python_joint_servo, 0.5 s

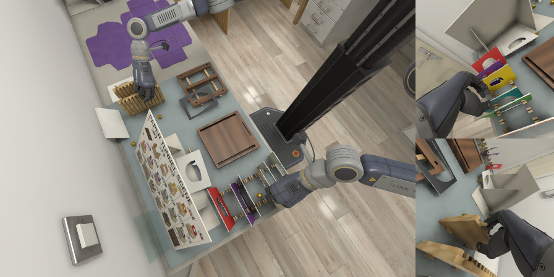R joints 35 67 -65 28 104 -66 -124, 682 -304 121, 50 0 -87, 0 100 0, 30, tips 15 24 124, 23 69 125, 6 69 125, -10 40 66, -21 40 59. L joints 76 76 -107 119 41 -62 58, 425 262 159, -7 0 -100, -100 -5 7, 12, tips 15 -33 124, 23 -60 125, 6 -60 126, -10 -40 66, -21 -39 60. Torso joints 654. Base. Camera 640 211 813, -14 -30 -94, -89 46 -1
right.servo_j([0.614, 1.169, -1.132, 0.483, 1.808, -1.158, -2.163])
right.gripper.move(0.030)
right.move_thumb(0.015, 0.024, 0.124)
right.move_index(0.023, 0.069, 0.125)
right.move_middle(0.006, 0.069, 0.125)
right.move_ring(-0.010, 0.040, 0.066)
right.move_little(-0.021, 0.040, 0.059)
left.servo_j([1.329, 1.335, -1.875, 2.078, 0.723, -1.087, 1.017])
left.gripper.move(0.012)
left.move_thumb(0.015, -0.033, 0.124)
left.move_index(0.023, -0.060, 0.125)
left.move_middle(0.006, -0.060, 0.126)
left.move_ring(-0.010, -0.040, 0.066)
left.move_little(-0.021, -0.039, 0.060)
torso.move(0.654)
base.move(0.000, 0.000, 0.000)

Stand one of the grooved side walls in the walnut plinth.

right.servo_j([0.613, 1.170, -1.132, 0.481, 1.808, -1.158, -2.164])
right.gripper.move(0.000)
right.move_thumb(0.016, 0.039, 0.122)
right.move_index(0.024, 0.061, 0.124)
right.move_middle(0.006, 0.061, 0.124)
right.move_ring(-0.010, 0.041, 0.066)
right.move_little(-0.022, 0.040, 0.058)
left.move_index(0.023, -0.061, 0.126)
left.move_little(-0.021, -0.039, 0.059)
